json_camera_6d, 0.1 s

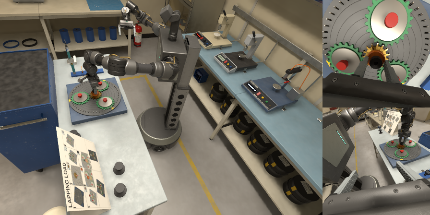R -282 -605 1492, 10 98 -19, -96 5 -28, 110. L -497 -129 1333, -14 65 75, -49 -70 52, 45. Base. Camera 1093, 14 -65 -75
{"right": {"position": [-0.282, -0.605, 1.492], "rotation": [0.263, -0.208, -0.942, -0.959, 0.048, -0.279], "gripper": 0.110}, "left": {"position": [-0.497, -0.129, 1.333], "rotation": [-0.863, 0.292, -0.413, -0.486, -0.704, 0.518], "gripper": 0.045}, "base": [0.000, 0.000, 0.000]}

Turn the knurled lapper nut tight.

{"right": {"position": [-0.282, -0.605, 1.491], "rotation": [0.263, -0.207, -0.942, -0.959, 0.048, -0.279], "gripper": 0.110}, "left": {"position": [-0.496, -0.128, 1.334], "rotation": [-0.511, 0.601, -0.615, -0.848, -0.469, 0.247], "gripper": 0.045}, "base": [0.000, 0.000, 0.000]}
